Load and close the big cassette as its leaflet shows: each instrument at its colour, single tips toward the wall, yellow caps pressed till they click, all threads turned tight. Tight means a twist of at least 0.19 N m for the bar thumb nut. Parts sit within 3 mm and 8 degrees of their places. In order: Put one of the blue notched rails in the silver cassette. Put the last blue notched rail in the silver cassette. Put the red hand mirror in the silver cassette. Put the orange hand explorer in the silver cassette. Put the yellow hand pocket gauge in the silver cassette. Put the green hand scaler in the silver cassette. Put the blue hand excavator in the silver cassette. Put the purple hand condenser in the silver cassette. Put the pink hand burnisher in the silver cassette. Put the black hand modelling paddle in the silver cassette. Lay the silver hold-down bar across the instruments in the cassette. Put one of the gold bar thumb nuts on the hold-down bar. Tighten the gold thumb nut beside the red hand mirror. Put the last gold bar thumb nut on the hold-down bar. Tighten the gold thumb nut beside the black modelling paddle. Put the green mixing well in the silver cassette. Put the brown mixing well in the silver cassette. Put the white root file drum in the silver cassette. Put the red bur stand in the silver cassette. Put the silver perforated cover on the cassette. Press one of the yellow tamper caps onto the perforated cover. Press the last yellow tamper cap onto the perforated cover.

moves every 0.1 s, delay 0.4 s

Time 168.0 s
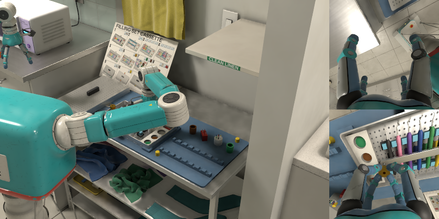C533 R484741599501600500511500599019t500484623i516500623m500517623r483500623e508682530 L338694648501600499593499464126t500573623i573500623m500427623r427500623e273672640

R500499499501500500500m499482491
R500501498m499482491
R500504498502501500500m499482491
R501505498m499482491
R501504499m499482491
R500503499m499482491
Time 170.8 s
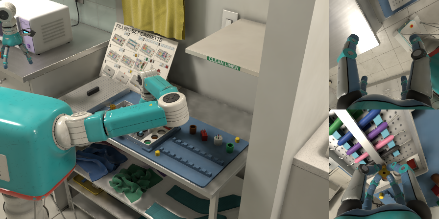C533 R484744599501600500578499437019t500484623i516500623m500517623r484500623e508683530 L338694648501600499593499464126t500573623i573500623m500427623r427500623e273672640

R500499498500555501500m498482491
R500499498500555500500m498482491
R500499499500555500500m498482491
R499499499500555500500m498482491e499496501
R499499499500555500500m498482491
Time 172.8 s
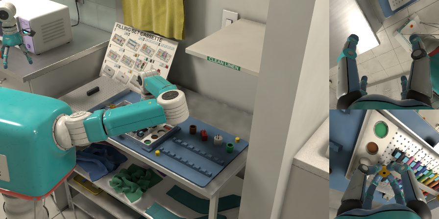C533 R484745598501600501441500581019t500484623i516500623m500517623r484500623e507680530 L338694648501600500593499464126t500573623i573500623m500427623r427500623e273672640

R500499500500487500500t500498500i502500500m500502500r498500500
R500499500500476500500t500497500i503500500m500503500r497500500
R499499499500461500500t500496500i504500500m500504500r496500500
R499499499500448499500r498500500
R500499499500443499500i502500500
R500498500500442500500t500499500e500498499
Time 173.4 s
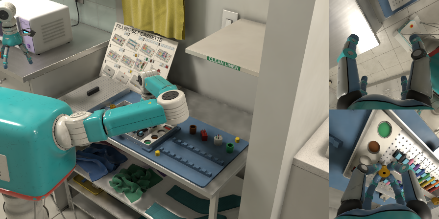C533 R484745598501600500426500568024t500482623i519500623m500519624r481500623e507680530 L338694648501600500593499464126t500573623i573500623m500427623r427500623e273672640

R500498500500442500500m500500499r499500500
R500498500500443500500
R500499499500443499500
R500499499501442499500
R499499499500442500500
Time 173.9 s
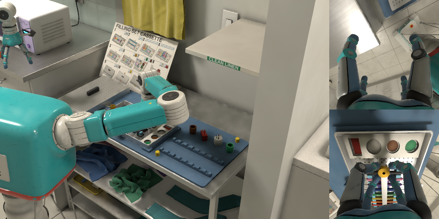C533 R484745598501600500404501471030t500478623i521500623m500522624r479500623e507681530 L338694648501600500593499464126t500573623i573500623m500427623r427500623e273672640

R499498499500442500500e500500500
R500499499500442500500
R500498499500443499500
R500499499500443499500
R500499500500442500500e500500500
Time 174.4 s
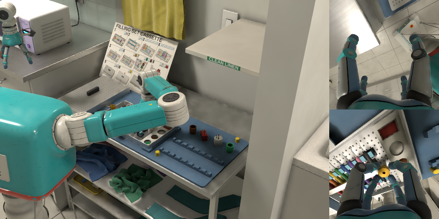C533 R484745598501600500482500402030t500478623i522500623m500522623r478500623e508682530 L338694648501600500593499464126t500573623i573500623m500427623r427500623e273672640

R500498500500442500500
R500498499500442499500
R499499499500442499500
R499499499500442500500e500499499
R500498499500442500500
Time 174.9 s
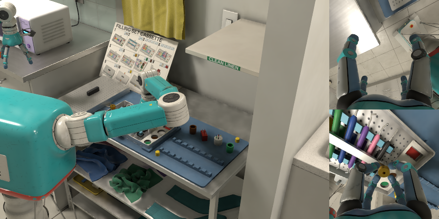C533 R485745598501600500578500438030t500478623i522500623m500522623r478500623e508682530 L338694648500600500593499464126t500573623i573500623m500427623r427500623e273672640

R500498499500442499500
R500499499500443499500
R500499500499442500500
R500499500499442500500e500499501
R500498500500443500500
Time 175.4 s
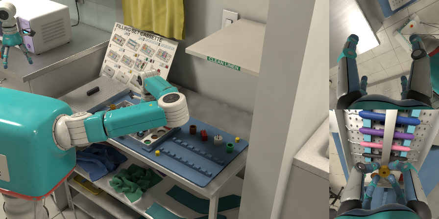C533 R484745598501600501591498541030t500478623i522500623m500522623r478500623e508683529 L338694648501600500593499464126t500573623i573500623m500427623r427500623e273672640

R499498499500442499500
R499499499500446499500
R500499500500466500500
hold
hold
